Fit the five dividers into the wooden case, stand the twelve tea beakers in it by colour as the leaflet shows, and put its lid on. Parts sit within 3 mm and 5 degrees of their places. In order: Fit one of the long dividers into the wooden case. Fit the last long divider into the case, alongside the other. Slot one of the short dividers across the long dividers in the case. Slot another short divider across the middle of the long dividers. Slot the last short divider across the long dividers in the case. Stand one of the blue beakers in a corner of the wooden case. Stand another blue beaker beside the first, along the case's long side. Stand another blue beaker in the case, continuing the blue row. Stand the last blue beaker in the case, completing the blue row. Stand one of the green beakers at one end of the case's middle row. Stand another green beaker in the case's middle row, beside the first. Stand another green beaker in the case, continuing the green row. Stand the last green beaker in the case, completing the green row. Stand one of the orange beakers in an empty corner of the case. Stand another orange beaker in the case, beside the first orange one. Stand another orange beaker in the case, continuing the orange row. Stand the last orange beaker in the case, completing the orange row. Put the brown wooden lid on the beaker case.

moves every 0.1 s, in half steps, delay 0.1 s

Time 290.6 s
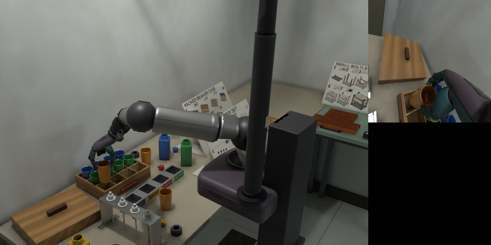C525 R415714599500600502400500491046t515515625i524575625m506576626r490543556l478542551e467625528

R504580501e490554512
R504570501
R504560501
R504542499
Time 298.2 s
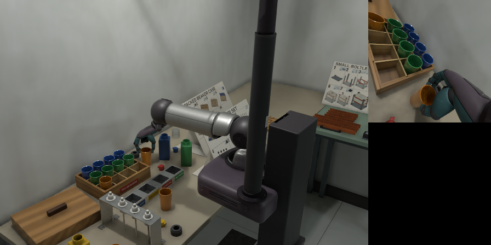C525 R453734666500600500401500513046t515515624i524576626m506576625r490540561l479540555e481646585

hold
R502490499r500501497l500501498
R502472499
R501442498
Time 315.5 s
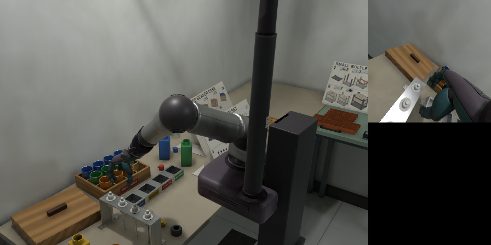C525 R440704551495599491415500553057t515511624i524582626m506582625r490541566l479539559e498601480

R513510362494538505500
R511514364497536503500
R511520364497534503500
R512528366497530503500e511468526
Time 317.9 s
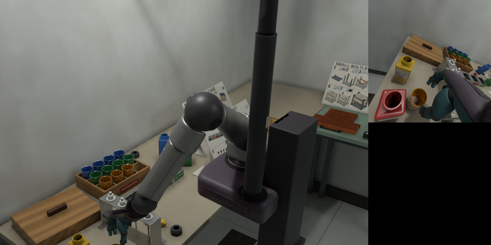C525 R444723499486599491445500583057t515511624i524582626m506583625r490541566l479539559e512596472

R484530491499478502500t500497500
R486542492498478499500
R489548495498484499500
R496544499
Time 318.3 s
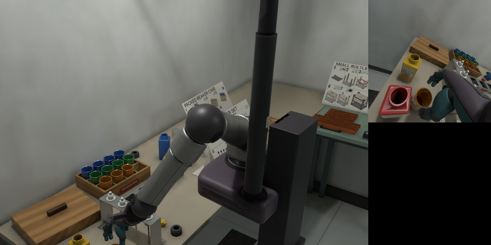C525 R441728497487599489436500577064t515507624i524586626m506586625r490541566l479539559e513602468

R500536500
R502524501
hold
hold
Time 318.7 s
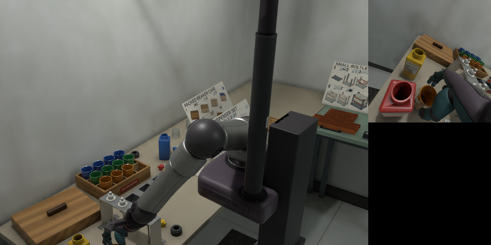C525 R441734497487598488434500575064t515507624i524586626m506586625r490541566l479539559e513610463

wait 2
Rt500506500i500496500m500495500
hold
Ri500496500m500495500
Rt500504500i500495500m500495500
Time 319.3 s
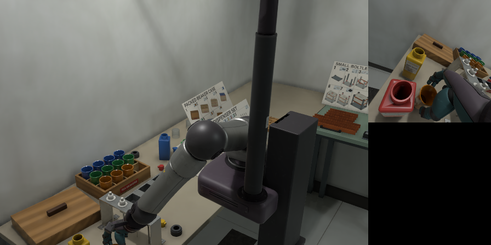C525 R441734497487598488434500575056t515511624i524583626m506582625r490541566l479539559e513611463

Rt500504500m500495500
Rt500504500i500495500m500495500
R501500502t500499500i500495500m500499500
Ri500494500
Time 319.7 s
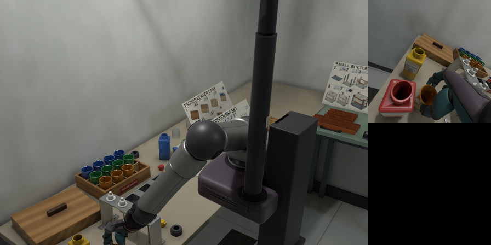C525 R441734497487598488434500575049t515514624i524577626m506578626r490541566l479539559e513611463

Rt500506499i500498499m500497499
Rt501514498i499497499m500494498r500500497l500501498
Rt501519498i499494499m500492498l501500497
Rt501517498r500500497l501501497
Ri499492499m500491498r500500497l501501498
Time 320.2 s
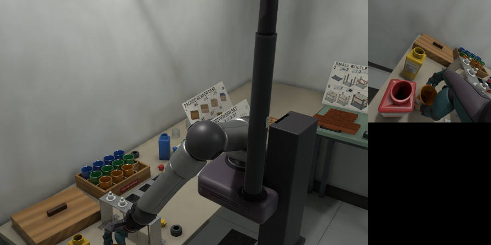C525 R441734497487598488434500575046t515515624i524576625m506577625r490541563l479539557e513611463

Rl501500498
Rr500500497l500500498
hold
Rr500501497l500500498
hold
R502488501r500501498l500501498
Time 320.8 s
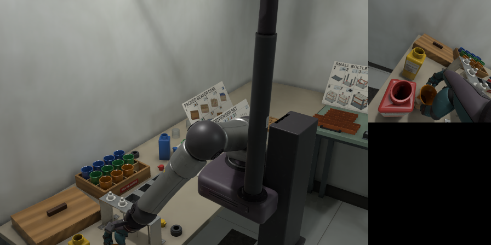C525 R441734497487598488434500575046t516515624i524576625m506577625r490541559l479540554e513611463

R502470501
R502438501
R501402502r500501499l500501499e501390567
R502372509e506364593
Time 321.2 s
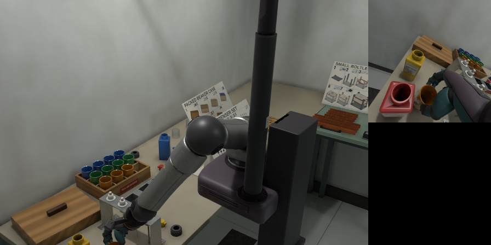C525 R441730497487598488434500575046t516515624i524576625m506577625r490542557l478541552e514607465

R501358519500502500500e514358610
R504362537e523370615
R504372557500506500500e527388616
R506388581500508500500e526408610
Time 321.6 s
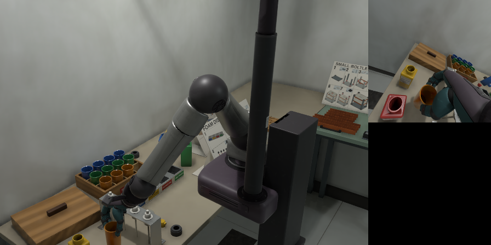C525 R441708499487598488435500576046t516515624i524576625m506577625r490542556l478542551e516584481

R505406604500510500500e525428601
R506426621500512500500e518446587
R507444633500514500500e512462574
R508460638500516500500e503474561
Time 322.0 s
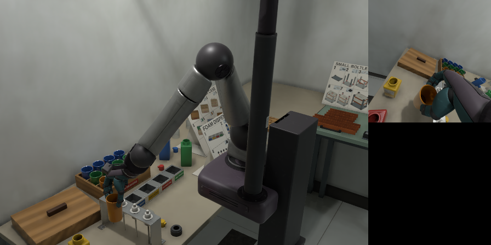C525 R441692515486598489438500579046t516515624i524576625m506577625r490542556l478542551e521570498

R509474642500518500500e493484552
R509484642502520501500e483492545
R508490644502522501500e473498542
R508494644502524501500
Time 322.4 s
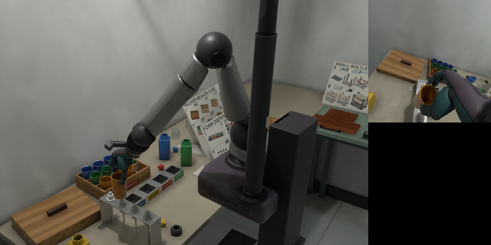C525 R442686538485598490447500585046t516515624i524576625m506577625r490542556l478542551e520566508

R510496645500524500500
R510498645500524500500
R510498645500524500500t500516497r499501500
R508498644502524501500
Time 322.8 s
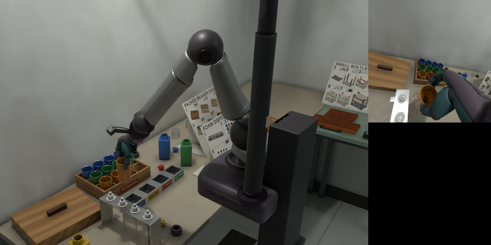C525 R443686563484598493459500591046t516515624i524576625m506577625r490542556l478542551e514567516

R508498644502524501500
R508498644502522501500
R510500645500522500500
R510506645499520502500
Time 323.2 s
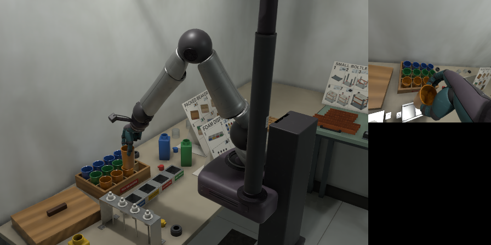C525 R444686587484599495472500596046t515516624i524576625m506577625r489543556l478542551e508569527

R510512643499520502500
R509520640502518501500
R508532638502516501500
R508546629502514501500
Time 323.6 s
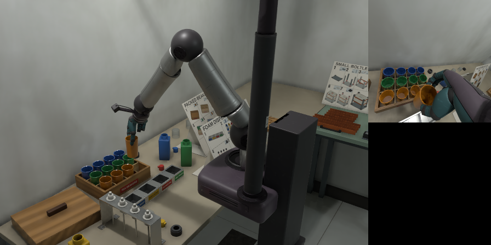C525 R445688611483598497483500599046t515516624i524576625m506577625r489543556l478542551e502572542

R508562617500512500500
R507570592
R507572562499506502500
R504562535
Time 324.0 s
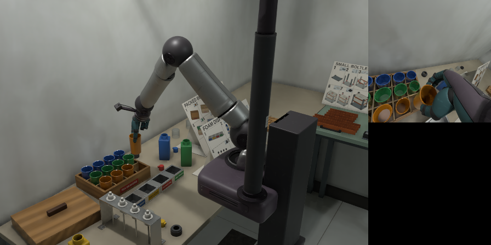C525 R446698632483599498490500599046t515516624i524576625m506577625r489543556l478542551e494582556

R506550516
R503534505
R503518503502500501500
hold
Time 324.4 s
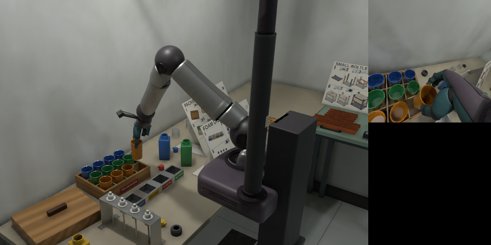C525 R446707636482598498491500600046t515516624i524576625m506577625r489543556l478542551e488590559

hold
hold
hold
hold
hold
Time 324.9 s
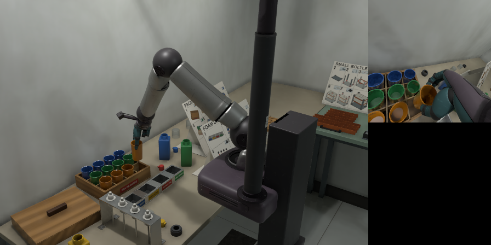C525 R446708636483598499491500600046t515516624i524576625m506577625r489543556l478542551e487591559

R504498499
hold
hold
R502498499
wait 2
R502516499
R503536497
R503558497
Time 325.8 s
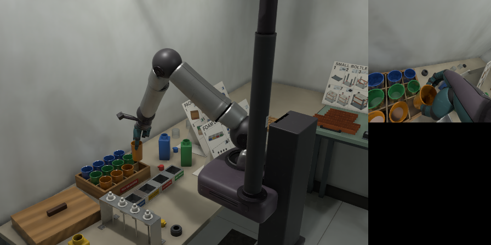C525 R446710636482598499491500600046t515516624i524576625m506577625r489543556l478542551e487591558

R502570499
R502578499
R504580499
R502572499
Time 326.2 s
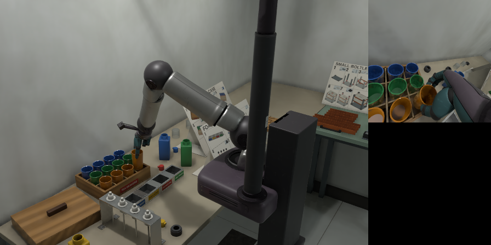C525 R446722636483598499491500600046t515516624i524576625m506577625r489543556l478542551e479601557

R504558501
R502542501
R504528501
hold
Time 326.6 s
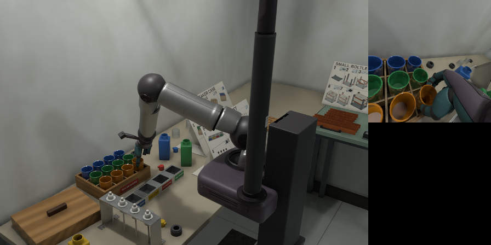C525 R446732636482598499491500600046t515516624i524576625m506577625r489543556l478542551e474612556

hold
R502500499
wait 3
Rt501512499i499494499m500494499
Rt500504500i500498500m500498500
Rt500499500i500501500m500501500
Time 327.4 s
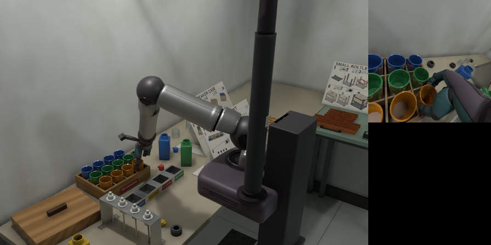C525 R446733636482598499491500600047t515515624i524576625m506577625r489543556l478542551e473614555

Rt500497500i500503500m500503500
Rt500496500i500505500m500504500
hold
Ri500503500r500499501l500499501
Rr500500503
Rr500498506l501498505
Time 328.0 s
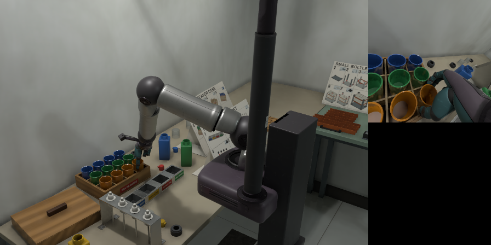C525 R446733636483598499491500600056t515511624i524582626m506582625r490542557l478541551e473614555

Rt500501500r500499503l501499504
R504496501r501497504
R504486501r501498504l500500502
R502474501r500500504
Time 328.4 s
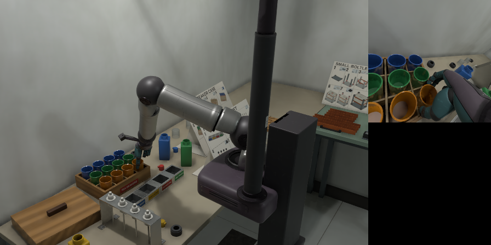C525 R446733636482598499491500600056t515511624i524583626m506582625r490540562l478540556e473614555

R499466496r500500502l500500502
R493462490500498500500r500501501
R480462475500496500500r500500501l501500502
R466464461499494498500
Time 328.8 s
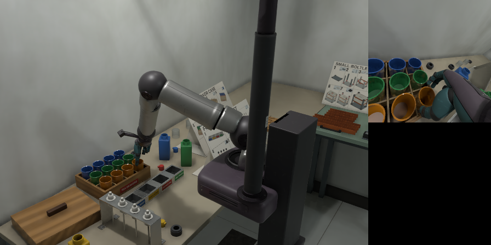C525 R445728635482598499491500600056t515511624i524583626m506582625r490540566l478540558e475609555

R445468438499488496500
R426470418499482496500
R413476404502478494500e503478455
R409480398502476494500
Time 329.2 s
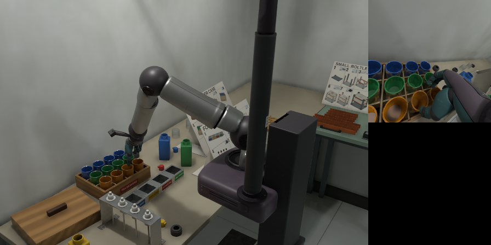C525 R435722624485599497484500599056t515511624i524583626m506582625r490540566l479539559e476604550

R409484398502472494500
R409488398502470494500
R407490396502468494500
R407492396502468492500
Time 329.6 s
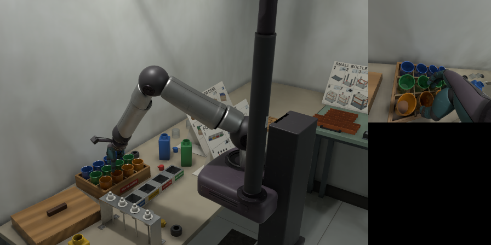C525 R420720607489599497468500595056t515511624i524583626m506582625r490540566l479539559e476601543

R407494396504468493500
R409494398504468493500
R407496396504468495500
R407496396504468495500e486524498
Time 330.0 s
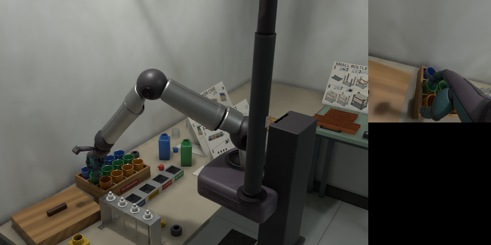C525 R404719589494600497451500587056t515511624i524583626m506582625r490540566l479539559e475602539

R407500396504470495500e484532497
R409500396504472495500
R411504399504476495500
R415506400503478497500
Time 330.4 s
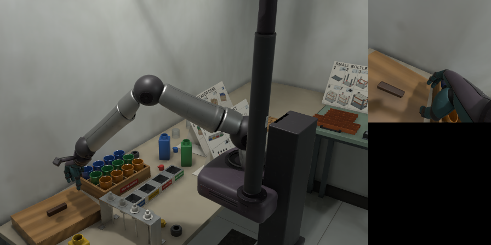C525 R388720572498600499437500577056t515511624i524583626m506582625r490540566l479539559e473607538

R431510422502484499500
R454510445500490500500
R474510467
R485508481500496500500
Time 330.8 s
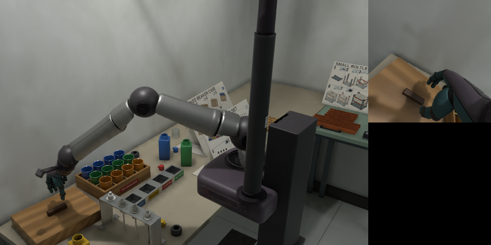C525 R376721559500600500430500571056t515511624i524583626m506582625r490540566l479539559e469616536

R493506490
R499506496
hold
hold
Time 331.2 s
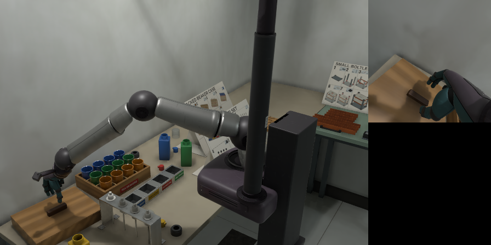C525 R375723557500600500429500570056t515511624i524583626m506582625r490540566l479539559e468619535

hold
hold
hold
R502496501
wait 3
R504508501t500505500i500494500m500495500
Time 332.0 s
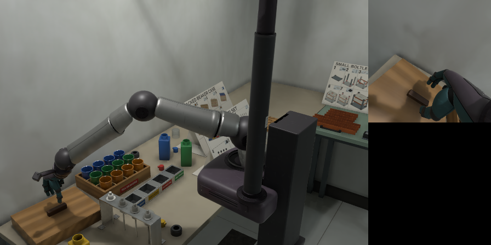C525 R374723557500600500429500570056t515511624i524583626m506582625r490540566l479539559e468619535

R502518501i500490500
R501532502499502502500t500505500i500495500m500495500
R499540502t500504500i500495500m500495500
R502546501t500504500
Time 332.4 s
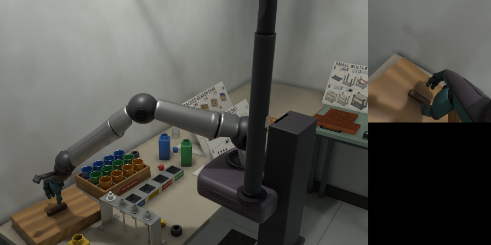C525 R374726558500600500429500571044t515517624i524575626m506576625r490540566l479539559e468621535

R502544501t500504500
R504542499i499498500m500498500
R504536501t500507499i499496499m500496499r500501498l500500499
R504528499t500501500i500501500m501500500r500501500l500500501
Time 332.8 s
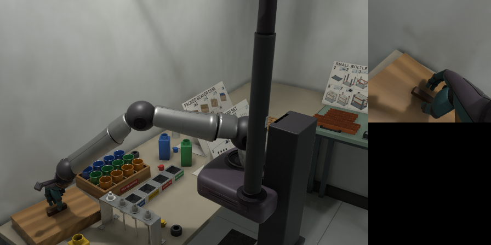C525 R374734558500600500430500571036t515521624i524571626m506572625r490540566l479539559e466627534

R504520501i500502500r500500501
Rm500502500r500500501
R502502501
hold
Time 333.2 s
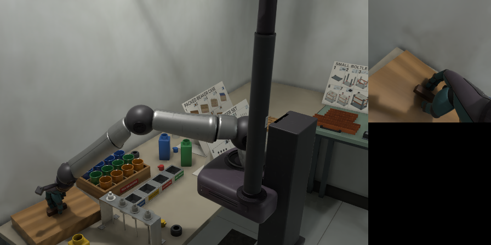C525 R374738558500600500430500571036t515522624i523572625m506573625r490541566l479539560e466631534

hold
Rt500505500i500495500m500496500
hold
Rt500505500i500495500m500496500
Rt500504500i500495500m500496500
